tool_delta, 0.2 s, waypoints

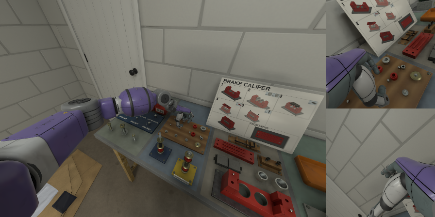R 345 55 216, -75 9 66, 63 -21 75, 96, tips 15 -12 123, 21 106 124, 4 106 125, -13 107 122. L 121 447 407, 17 95 -25, -86 2 -52, 18, tips 17 -24 107, 17 -70 107, 6 -44 74, -10 -40 66. Base. Camera 523, 0 63 78, 100 0 0

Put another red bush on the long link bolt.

R500500500500500500500 L503463521498493509501t500500499i500500500m499500499r500500500 B500500500
